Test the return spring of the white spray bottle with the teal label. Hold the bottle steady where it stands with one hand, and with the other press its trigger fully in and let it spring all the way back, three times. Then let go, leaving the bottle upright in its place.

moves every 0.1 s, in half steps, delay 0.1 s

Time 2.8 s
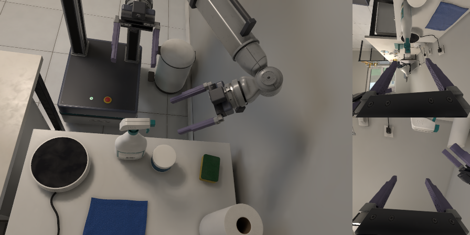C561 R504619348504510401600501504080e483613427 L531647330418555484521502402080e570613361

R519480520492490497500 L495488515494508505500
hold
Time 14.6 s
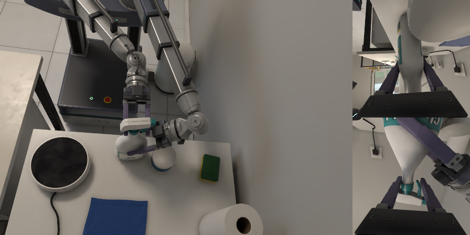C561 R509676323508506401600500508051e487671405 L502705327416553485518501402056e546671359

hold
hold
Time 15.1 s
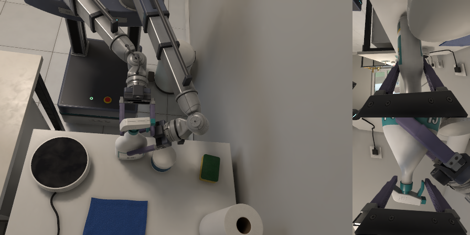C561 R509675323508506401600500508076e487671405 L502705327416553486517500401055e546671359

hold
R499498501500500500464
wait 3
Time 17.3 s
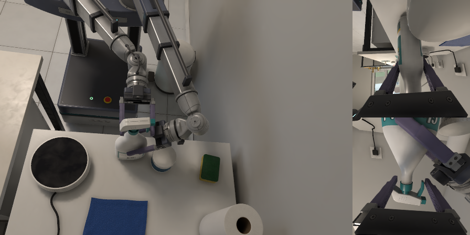C561 R509676323508506401600499508077e488671405 L502705327416553486517501401055e546671359

R497498514500500500503 L499498501499500499524
R495498527
R494496547
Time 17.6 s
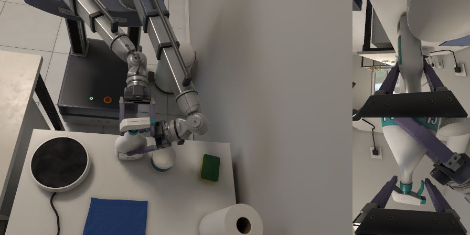C561 R509676325508506401600500508077e487671407 L502705327416553486517500401057e546671359

R492496562
R492498579 L499498501500500500500
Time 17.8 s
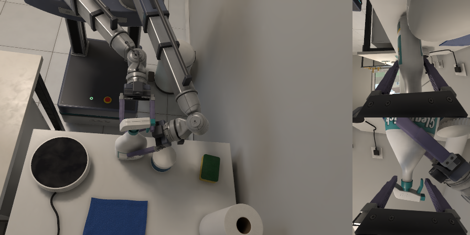C561 R509675330508506401600500508080e486671412 L502705327416553486517500401075e546671359

R489498587 L500498500
R489498587 L508498503
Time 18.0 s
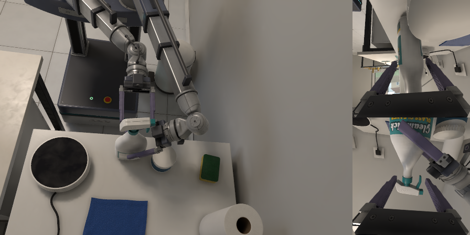C561 R508675336508506401600500508080e486671416 L502705327416553486517500401079e545671359

R491498580 L521498505
R492498565 L544498508
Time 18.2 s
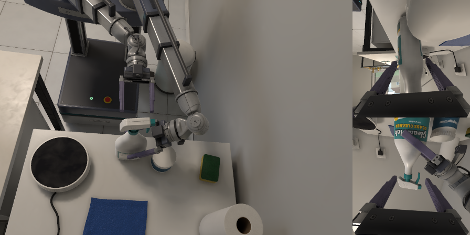C561 R507675347508506401600500508080e483671428 L503705327416553486517500401079e547671359

R494498552 L566498512
R495498538 L587498517
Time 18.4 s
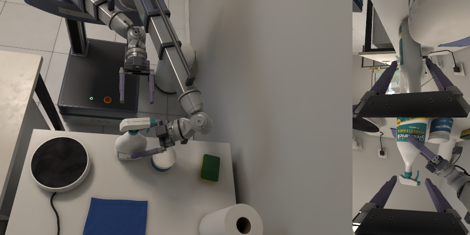C561 R506675353508506401600499508080e482671433 L508705328416553486517500401079e553671360

R496498528 L600498519
R497498520 L600500519
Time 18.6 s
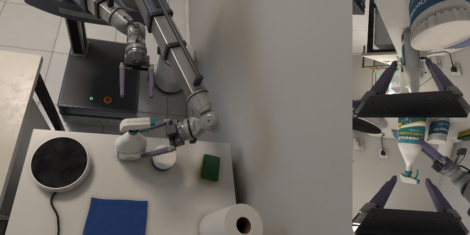C561 R506675357508506401600500508080e482671436 L518705329416553486517500401079e562671361

R497498514 L591500518
R498498507 L572498515
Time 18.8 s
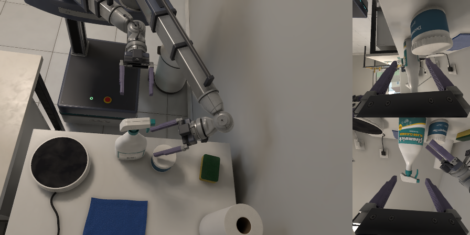C561 R506676359508506401600500508080e481671437 L528705331416553485517500401079e570671362

R498498504 L551498510
R499498501 L525498506
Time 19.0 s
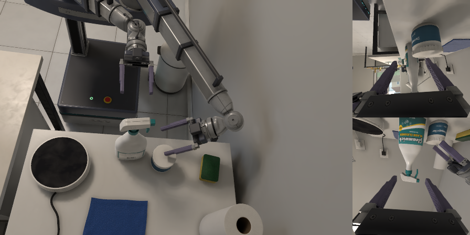C561 R506675359508506401600500508080e481671437 L534705332416553485517500401079e573671363

hold
hold
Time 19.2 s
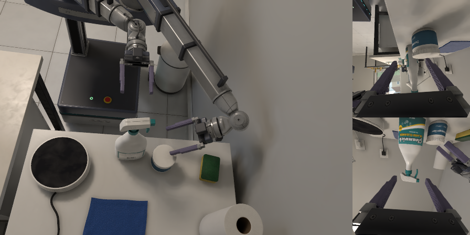C561 R506676360508506401600500508080e481671438 L538705333416553486517500401079e577671363

hold
L499498499
hold
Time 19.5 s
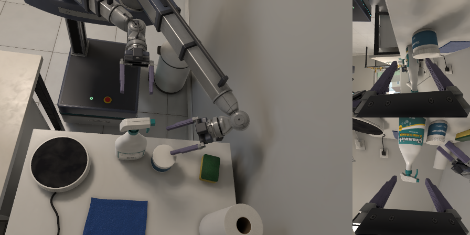C561 R506676360508506401600500508080e481671438 L538705333416553486517500401079e577671363

R497498500 L499498499
L499498499
R497498500
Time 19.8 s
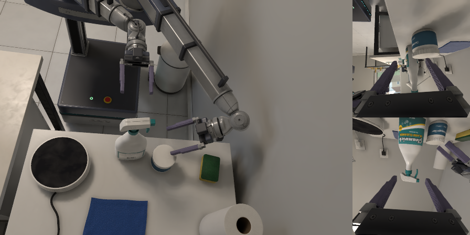C561 R506676360508506401600500508080e481671438 L538705333416553486517500401079e577671363

hold
hold
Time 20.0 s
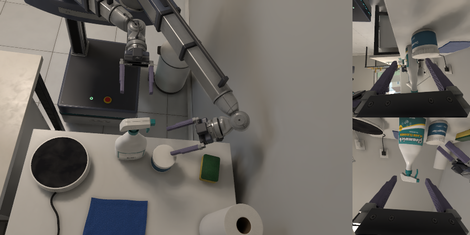C561 R506676360508506401600500508080e481671437 L538705332416553486517500401079e577671363

hold
hold
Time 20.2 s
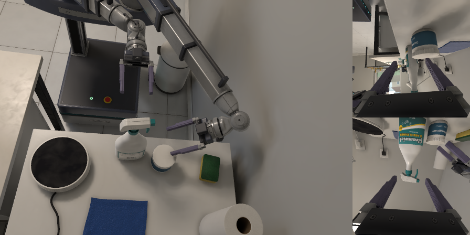C561 R506676359508506401600500508080e481671437 L538705332416553486517500401079e577671363

hold
hold
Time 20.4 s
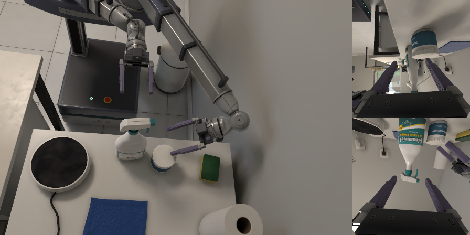C561 R506676359508506401600500508080e481671437 L538705332416553486517500401079e577671363

hold
hold
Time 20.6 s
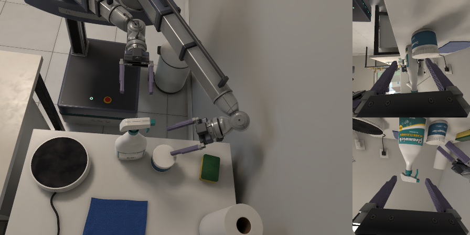C561 R506676359508506401600500508080e481671437 L538705332416553486517500401079e577671363

done
